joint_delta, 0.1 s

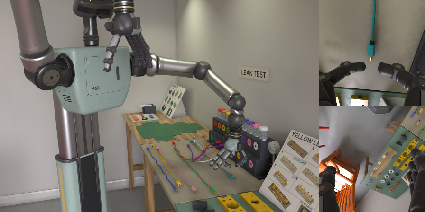R joints 160 22 -130 101 -77 60 62, 456 -164 583, 0 0 -100, 0 100 0, 126, tips 0 -75 145, 23 74 147, 0 74 147, -23 74 147. L joints 77 61 -107 83 -62 0 -13, 490 441 57, -3 -4 -100, 58 82 -5, 19, tips 0 19 129, 23 -103 129, 0 -18 130, -23 -101 130. Torso joints 840. Base. Camera 1112 -753 628, -66 73 -20, 75 66 -4

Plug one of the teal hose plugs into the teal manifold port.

R500499500499500500500500 L494500500498505499503499t500500500i500500500m500499500r500498499 B500500500
